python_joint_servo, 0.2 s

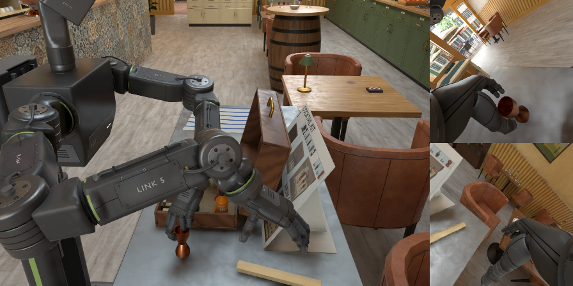R joints 84 70 -70 93 74 -70 24, 574 -395 255, 0 0 -100, 100 0 0, 81, tips 13 -10 103, 18 89 104, 3 90 105, -11 90 102, -24 88 86. L joints 82 0 -100 84 111 -51 -49, 370 -176 85, -1 0 -100, 52 86 -1, 55, tips 13 -6 104, 20 -74 105, 5 -74 106, -9 -34 55, -18 -32 50. Torso joints 729. Base. Camera 516 -893 694, -7 89 -45, 100 8 -1
right.servo_j([1.459, 1.216, -1.220, 1.626, 1.292, -1.222, 0.413])
right.gripper.move(0.081)
right.move_thumb(0.013, -0.010, 0.103)
right.move_index(0.018, 0.089, 0.104)
right.move_middle(0.003, 0.090, 0.105)
right.move_ring(-0.011, 0.090, 0.102)
right.move_little(-0.024, 0.088, 0.086)
left.servo_j([1.436, 0.007, -1.754, 1.462, 1.939, -0.885, -0.853])
left.gripper.move(0.055)
left.move_thumb(0.013, -0.006, 0.104)
left.move_index(0.020, -0.074, 0.105)
left.move_middle(0.005, -0.074, 0.106)
left.move_ring(-0.009, -0.034, 0.055)
left.move_little(-0.018, -0.032, 0.050)
torso.move(0.729)
base.move(0.000, 0.000, 0.000)

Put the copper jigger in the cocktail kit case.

right.servo_j([1.459, 1.217, -1.220, 1.627, 1.292, -1.222, 0.413])
left.servo_j([1.423, 0.001, -1.765, 1.453, 1.920, -0.874, -0.855])
left.gripper.move(0.050)
left.move_thumb(0.013, -0.007, 0.104)
left.move_index(0.020, -0.073, 0.105)
left.move_middle(0.005, -0.073, 0.106)
left.move_ring(-0.009, -0.034, 0.056)
